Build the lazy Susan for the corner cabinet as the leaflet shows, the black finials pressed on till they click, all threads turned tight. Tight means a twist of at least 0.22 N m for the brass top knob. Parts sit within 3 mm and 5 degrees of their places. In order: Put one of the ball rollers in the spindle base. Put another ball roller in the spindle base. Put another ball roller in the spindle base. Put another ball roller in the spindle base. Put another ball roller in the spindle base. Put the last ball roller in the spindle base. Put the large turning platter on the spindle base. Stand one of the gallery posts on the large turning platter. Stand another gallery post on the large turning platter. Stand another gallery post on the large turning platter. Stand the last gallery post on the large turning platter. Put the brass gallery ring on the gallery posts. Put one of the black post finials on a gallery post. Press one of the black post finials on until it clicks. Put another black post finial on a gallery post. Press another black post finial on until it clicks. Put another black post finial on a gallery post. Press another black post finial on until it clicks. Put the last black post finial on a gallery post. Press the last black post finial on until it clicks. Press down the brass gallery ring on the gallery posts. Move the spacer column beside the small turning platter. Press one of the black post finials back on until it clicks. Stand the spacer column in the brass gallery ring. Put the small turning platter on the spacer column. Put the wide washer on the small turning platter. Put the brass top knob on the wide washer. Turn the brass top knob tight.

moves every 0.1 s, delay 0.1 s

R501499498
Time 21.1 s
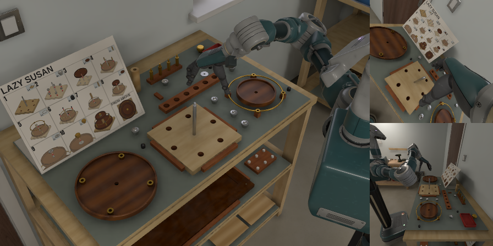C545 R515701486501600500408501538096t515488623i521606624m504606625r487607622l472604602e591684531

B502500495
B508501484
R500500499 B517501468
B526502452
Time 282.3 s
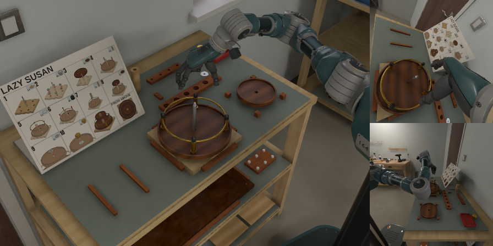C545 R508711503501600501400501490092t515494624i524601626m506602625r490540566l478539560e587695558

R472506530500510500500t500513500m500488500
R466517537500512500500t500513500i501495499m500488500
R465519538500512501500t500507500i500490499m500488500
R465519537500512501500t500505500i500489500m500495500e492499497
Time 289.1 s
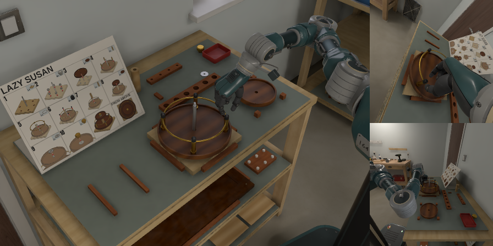C545 R532733495500600500412500453011t515528625i515565626m506543574r490540566l478539560e613702561

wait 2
Rt500507500i500494500
hold
Rt500507500i500493500
Rt500506500i501493500
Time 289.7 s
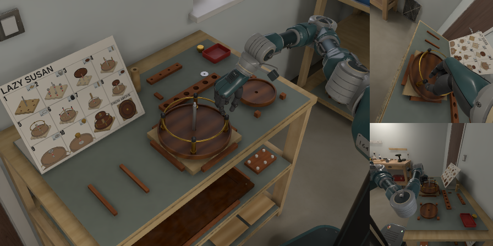C545 R532733495500600500412500453005t515532625i515562626m506543574r490540566l478539560e613702561

Rt500506500i501493500
Rt500506499i501493499
R500502499
R499506499500499500500t501509497i502490497m500500499r500500499l501500499
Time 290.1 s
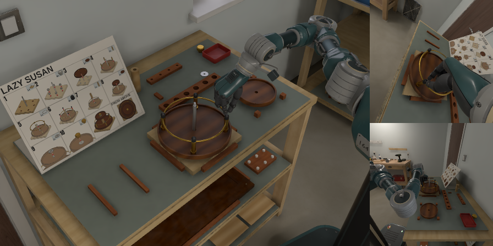C545 R532733495500600500412500453000t515538625i516555626m506543574r490540566l478539560e613702561

R498509499t502517493i503482492m500500497r500500497l501500497
R499510499t501510497i502489496
R500510499t500504499i499496499m500500497r500500497l501500497
R501512500t501507498i499494498m500500497r500500497l500500498
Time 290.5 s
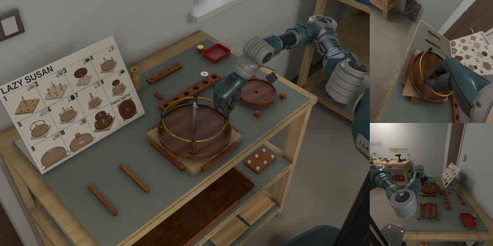C545 R531736495500600499412500452000t515541624i519550625m506543572r491540564l479539557e613701561

R501514500t501507498m500500497l500501498
R499514502t502508497i501492497r499501499
R500513502t502510497i501491497
R502513501501500498500t502511496i501490496
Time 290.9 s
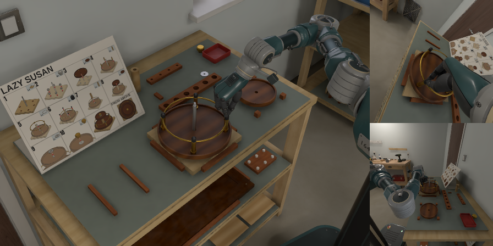C545 R531736494499600499412498452000t514541624i517550625m506544569r490540561l479540555e613701561

R503513500e504505499
R502513499t503513495i502488495r500501499
R500513498t503515495i503487495m500500499
R498513499t503516495i503486494
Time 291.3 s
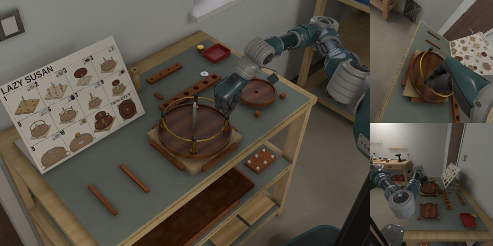C545 R531736494499600499412498452000t514541624i517550625m506543568r490541561l479540555e613702561

R499513500t503517494i502485493r500500499l500500499
R501513500
R500512501t505515494i496487494m500501499r500500498
Rt508515494i498485492m500501498
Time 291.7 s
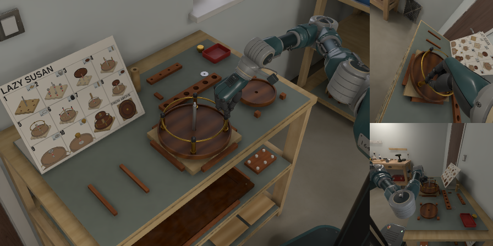C545 R532736494499600499412499452000t509545622i522547625m506543568r490541560l478540554e613702561

Rt509515494i501487493r500501499l500501499
Rt509517494i502488494
Rm500500499r500501499
R502500496t509516494i502492496
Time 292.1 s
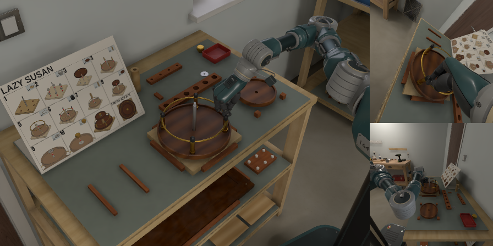C545 R531739495500600500412500452000t509550620i519536619m506545566r490542559l478541553e613702561

Rt507494504i498512505m500499502r500499501l501499501
Rt507492504i498513505m500499504r500499504l501498503
R500500498m500500503r500499502l500500503
R499493498t507494502i497513505m500500502r500500502l500500503
